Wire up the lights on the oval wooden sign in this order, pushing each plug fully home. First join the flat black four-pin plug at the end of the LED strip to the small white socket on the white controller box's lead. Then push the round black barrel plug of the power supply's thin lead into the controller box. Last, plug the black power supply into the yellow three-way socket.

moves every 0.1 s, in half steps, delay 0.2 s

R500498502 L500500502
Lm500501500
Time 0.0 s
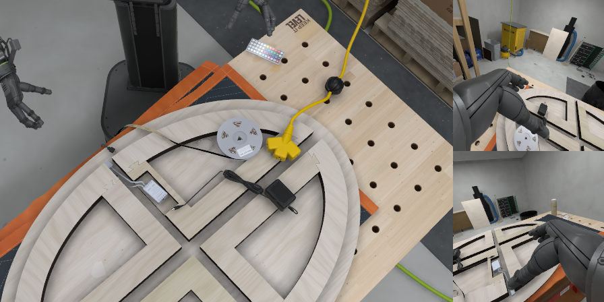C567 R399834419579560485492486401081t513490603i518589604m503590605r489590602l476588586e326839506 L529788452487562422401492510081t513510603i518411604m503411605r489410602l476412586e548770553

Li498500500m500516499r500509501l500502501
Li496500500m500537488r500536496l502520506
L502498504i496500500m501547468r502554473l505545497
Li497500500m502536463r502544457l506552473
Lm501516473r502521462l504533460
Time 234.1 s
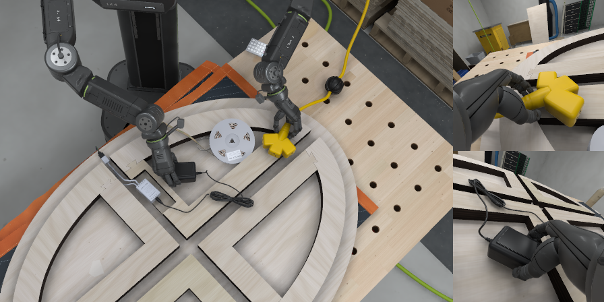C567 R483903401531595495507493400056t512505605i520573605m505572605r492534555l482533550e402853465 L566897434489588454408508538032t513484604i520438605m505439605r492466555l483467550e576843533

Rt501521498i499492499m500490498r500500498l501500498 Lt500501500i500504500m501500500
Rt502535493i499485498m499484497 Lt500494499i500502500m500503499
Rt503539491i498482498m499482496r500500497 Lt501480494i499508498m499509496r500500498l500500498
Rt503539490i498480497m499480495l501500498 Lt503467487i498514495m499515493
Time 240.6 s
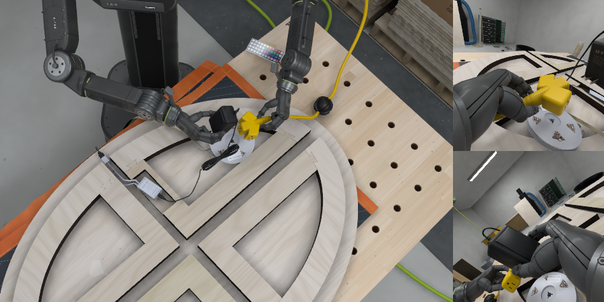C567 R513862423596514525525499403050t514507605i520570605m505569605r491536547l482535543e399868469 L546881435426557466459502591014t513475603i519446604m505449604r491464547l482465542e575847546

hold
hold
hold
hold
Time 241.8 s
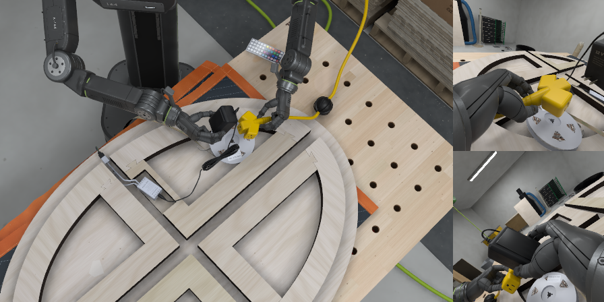C567 R513862423596514525525499403050t512507605i520570605m505570605r491536547l482535543e399868469 L546881435426557465459502591014t512474603i519446604m505449604r491464547l482465542e575847546

hold
hold
hold
hold
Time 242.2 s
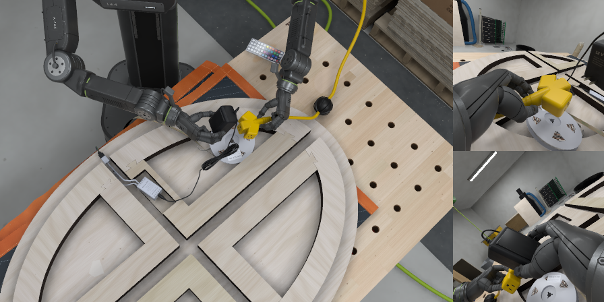C567 R513862423596514525525499403050t511507604i520570605m505570605r491536547l482535543e399868469 L546881435426557465459502591014t512474603i519446604m505449604r491464547l482465542e575847546

hold
Rt505539489
hold
hold
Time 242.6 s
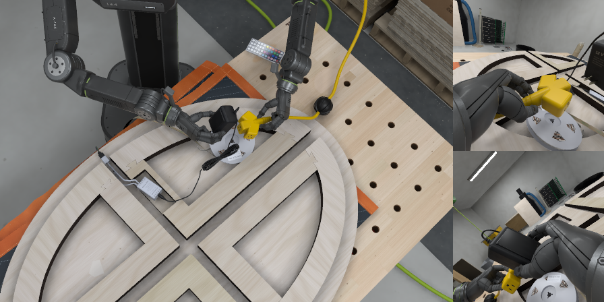C567 R513862423596514525525499403050t511507604i520570605m505570605r491536547l482535543e399868469 L546881435426557465459502591014t512474603i519446604m505449604r491464547l482465542e575847546

Lt500471486
hold
hold
R498508504500498496500 L490498500498502502500
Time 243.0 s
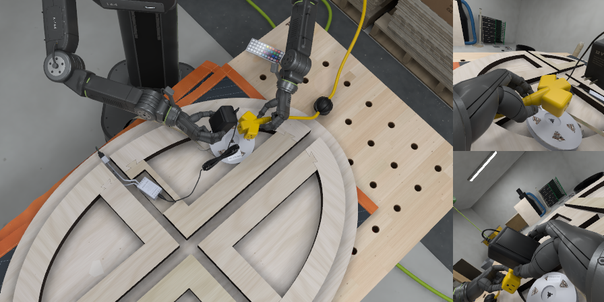C567 R513862423596514525525499403050t512507605i520570605m505570605r491536547l482535543e399868469 L546881435426557465459502591014t512474603i519446604m505449604r491464547l482465542e575847546

R498516502500498494500 L484502497496502502500
R498524502502496492500 L478504495494504504500
R498526500502496492500 L478504495494504504500
R498526500502496492500 L476504495494504506500
